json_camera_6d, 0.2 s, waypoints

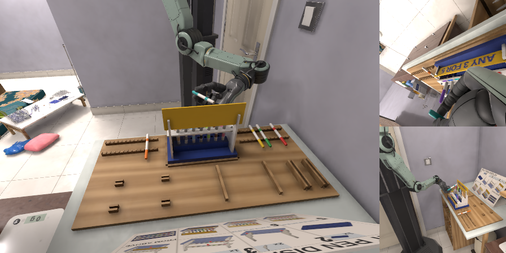R 30 -116 624, -86 -5 -50, -24 92 31, 0, tips 20 44 148, 21 69 150, 8 53 78, -13 51 69. Base. Camera 489, -1 -79 -62
{"arm": {"position": [0.030, -0.116, 0.624], "rotation": [-0.445, -0.384, 0.809, -0.236, 0.922, 0.308], "gripper": 0.000, "thumb": [0.020, 0.044, 0.148], "index": [0.021, 0.069, 0.150], "middle": [0.008, 0.053, 0.078], "ring": [-0.013, 0.051, 0.069]}, "base": [0.000, 0.000, 0.000]}

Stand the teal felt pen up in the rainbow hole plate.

{"arm": {"position": [0.027, -0.118, 0.623], "rotation": [-0.465, -0.424, 0.777, -0.257, 0.904, 0.340], "gripper": 0.000, "thumb": [0.022, 0.051, 0.146], "index": [0.022, 0.065, 0.149], "middle": [0.008, 0.053, 0.077], "ring": [-0.013, 0.051, 0.069]}, "base": [0.000, 0.000, 0.000]}
